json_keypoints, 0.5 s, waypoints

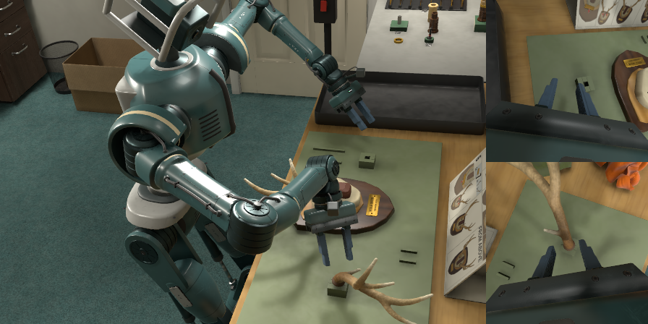R 450 -174 109, 24 -44 -86, -83 -56 5, 46. L 433 387 114, 64 -26 -72, -38 -92 0, 36. Base. Camera 629 -1127 1118, -30 75 -60, 95 30 -10
{"right": {"points": [420.4, -121.3, 213.0, 477.1, -156.1, 107.8, 422.5, -192.6, 111.0]}, "left": {"points": [356.2, 418.2, 199.8, 422.7, 360.7, 113.5, 444.1, 412.7, 113.7]}, "base": [0.0, 0.0, 0.000]}

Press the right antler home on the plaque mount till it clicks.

{"right": {"points": [420.5, -121.4, 213.0, 477.1, -156.1, 107.8, 422.5, -192.7, 111.1]}, "left": {"points": [356.0, 417.8, 198.4, 423.5, 361.5, 112.1, 444.0, 413.8, 112.3]}}
